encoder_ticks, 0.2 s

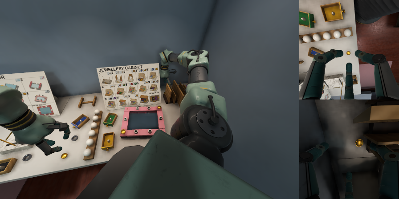R joints 101 78 -122 57 -102 91 26, 372 -695 866, -4 4 -100, -22 97 5, 114, tips 0 -65 147, 56 33 146, -56 32 146. L joints 115 12 -114 101 -92 82 -147, 453 8 988, 0 0 -100, -92 39 0, 35, tips 0 25 147, 23 -13 146, -22 -13 146. Torso joints 348. Base. Head -55 45. Camera 72 -70 1385, 40 -58 -71, -82 -57 0
3196,2935,664,2697,887,3087,2345,114,0,-65,147,56,33,146,-56,32,146,3356,2185,756,3197,1006,2977,379,35,0,25,147,23,-13,146,-22,-13,146,348,0,0,2048,1422,2561

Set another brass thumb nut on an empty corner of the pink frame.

3166,2932,669,2692,910,3057,2352,114,0,-64,147,56,32,147,-56,32,147,3356,2185,756,3197,1006,2977,379,35,0,26,147,23,-13,146,-22,-13,146,348,0,0,2048,1422,2561
